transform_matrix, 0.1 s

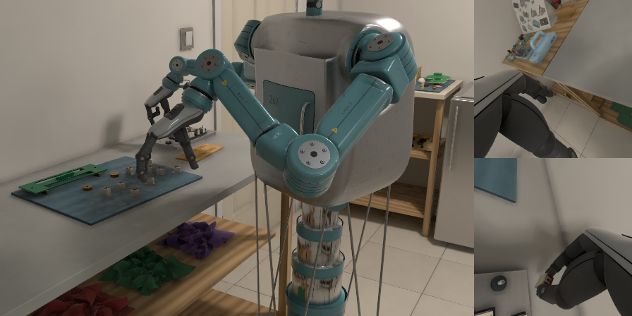R 131 -730 928, -12 -6 -99, 94 -32 -9, 6, tips 15 31 124, 16 60 125, 7 45 62. L 469 56 1047, 0 0 -100, -100 0 0, 96, tips 15 12 123, 21 -106 124, 4 -106 125. Base. Camera 915 1009 1406, -51 -80 -31, -84 54 0
right matrix: 0.312 0.943 -0.120 0.131 0.945 -0.320 -0.062 -0.730 -0.097 -0.094 -0.991 0.928; gripper: 0.006; thumb: 0.015 0.031 0.124; index: 0.016 0.060 0.125; middle: 0.007 0.045 0.062
left matrix: 0.001 -1.000 0.000 0.469 -1.000 -0.001 -0.001 0.056 0.001 0.000 -1.000 1.047; gripper: 0.096; thumb: 0.015 0.012 0.123; index: 0.021 -0.106 0.124; middle: 0.004 -0.106 0.125
base: 0.000 0.000 0.000

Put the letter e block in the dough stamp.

right matrix: 0.624 0.765 -0.159 0.076 0.773 -0.634 -0.019 -0.748 -0.116 -0.111 -0.987 0.927; gripper: 0.000; thumb: 0.016 0.044 0.120; index: 0.018 0.048 0.121
left matrix: 0.001 -1.000 0.000 0.469 -1.000 -0.001 0.000 0.056 0.000 0.000 -1.000 1.047
